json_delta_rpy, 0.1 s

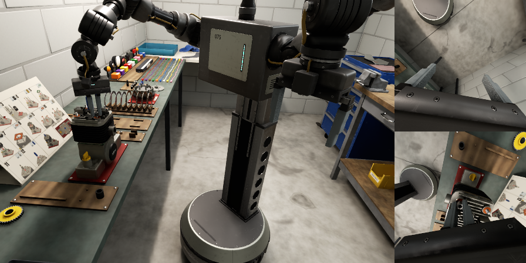R 627 -144 1068, 0 0 -100, 98 -22 0, 12. L 441 486 1225, 0 0 -100, 0 100 0, 110. Base. Camera 878 670 1442, -58 -65 -49, -76 65 5

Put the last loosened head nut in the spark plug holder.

{"right": {"position": {"x": 0.5, "y": -0.1, "z": 0.3}, "rotation": {"roll": -0.3, "pitch": 0.4, "yaw": 0.3}, "grip": 0.00}}
